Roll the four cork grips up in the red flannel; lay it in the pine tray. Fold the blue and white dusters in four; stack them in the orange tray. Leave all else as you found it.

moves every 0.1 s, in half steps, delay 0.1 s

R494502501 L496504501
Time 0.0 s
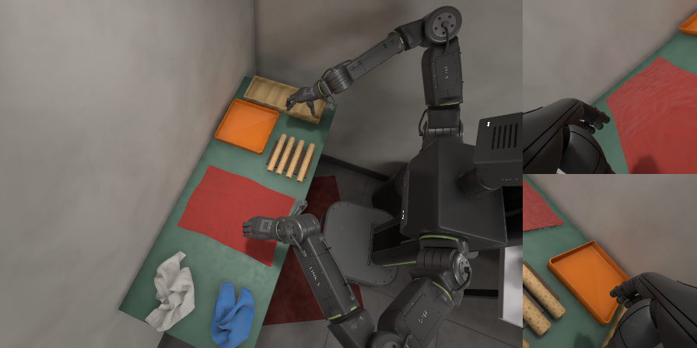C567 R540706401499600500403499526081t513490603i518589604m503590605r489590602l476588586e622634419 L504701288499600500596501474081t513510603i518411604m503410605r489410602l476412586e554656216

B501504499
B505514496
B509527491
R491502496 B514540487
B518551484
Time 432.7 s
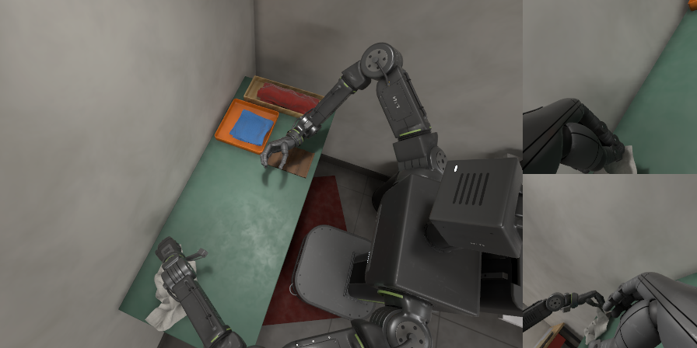C567 R512695340480504402402500520036t513515605i518564606m503564605r490565602l477566591e588641392 L431724277493599508568510428000t512464604i519461604m505458607r489461603l476460592e499666205

L522438503505500503500
L530416503505500505500
L536402505507500506500
L540396506507500506500e518440461
L540396506507500506500e519440465
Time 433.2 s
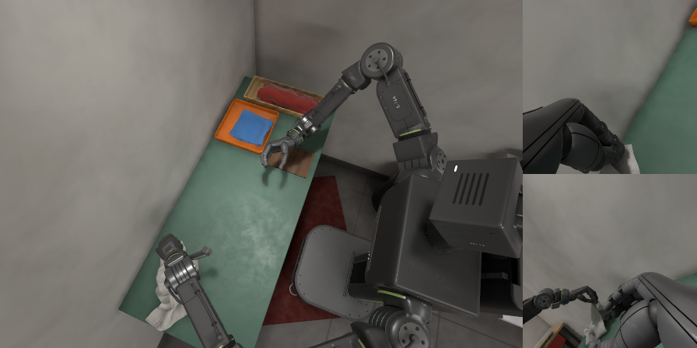C567 R513695340480503402402500520036t513515605i518564606m503564605r490565602l477566591e588641392 L436711278490599510568515428000t512464604i519461604m505458607r489461603l476460592e501660199

L542396506507500506500
L543398509507500504500
L549398512507500504500
L555398518507500504500
L562396524507500506500e516448492
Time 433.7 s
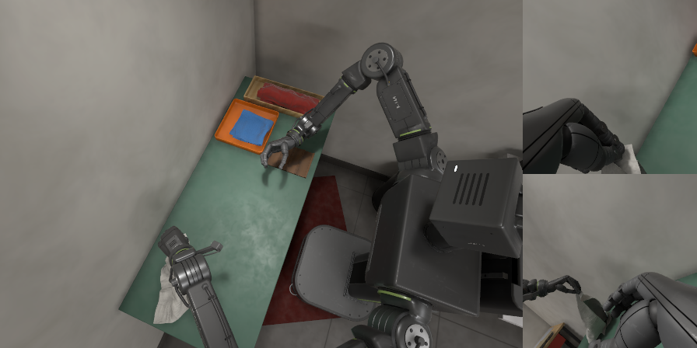C567 R513695340480503402402500520036t513515605i518564606m503564605r490565602l477566591e588641392 L445689280485598515567521429000t512464604i519461604m505458607r489461603l476460592e505650192

L566398526507500506500e516448496
L567398529507502506500e516444502
L568398527507502506500
L566400526505502505500
L564406526505500503500
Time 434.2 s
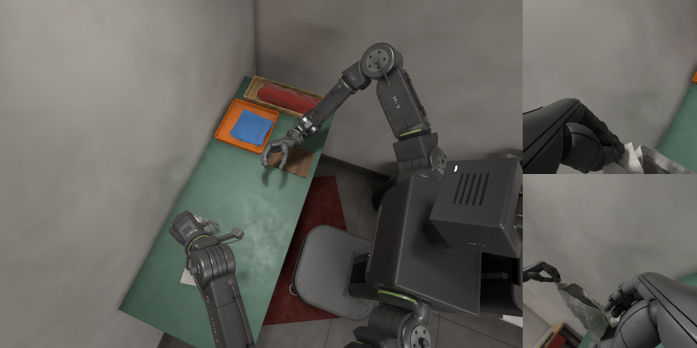C567 R513695340480503402402500520036t513515605i518564606m503564605r490565602l477566591e588641392 L459667286481596520566528430000t512464604i519462604m505458606r489461603l476460592e508641190

L560414523505500503500
L557428520505500503500
L551438519
L550446516503500503500e512456517
L546450515
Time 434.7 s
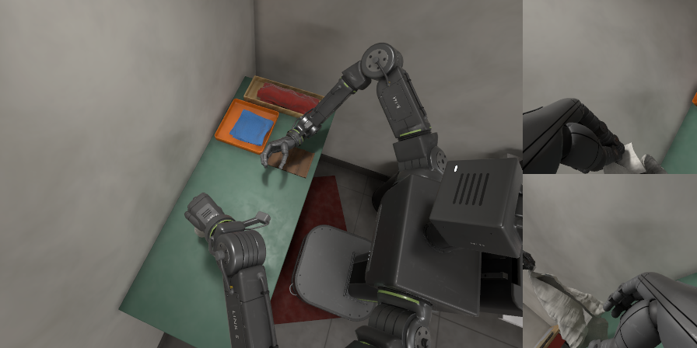C567 R513695340480503402402500520036t513515605i518564606m503564605r490565602l477566591e588641392 L471649291478595523565532431000t512464604i519462604m505458606r489461603l476460592e511633191

L540456514
L531466510502500500500
L517482506
L506494501
hold
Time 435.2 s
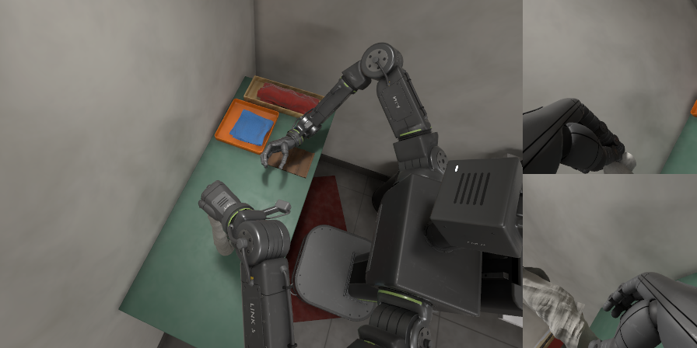C567 R513695340480503402402500520036t513515605i518564606m503564605r490565602l477566591e588641392 L480640294477594525565534432000t512464604i519462604m505458606r489461603l476460592e513627193

hold
hold
hold
hold
hold
